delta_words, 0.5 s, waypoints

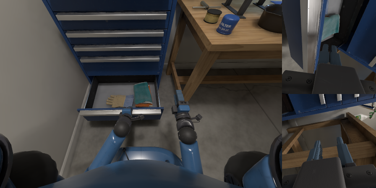R 206 511 356, 0 0 100, 0 -100 0, 36. L -70 663 345, 9 61 79, -2 -79 61, 6. Base. Head 0 55. Camera 912, 0 82 57, 100 0 0

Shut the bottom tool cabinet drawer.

L left 40 down 23 near 40 tipaway 8 ccw 2 tipleft 1 close 6 B500500500 E500500
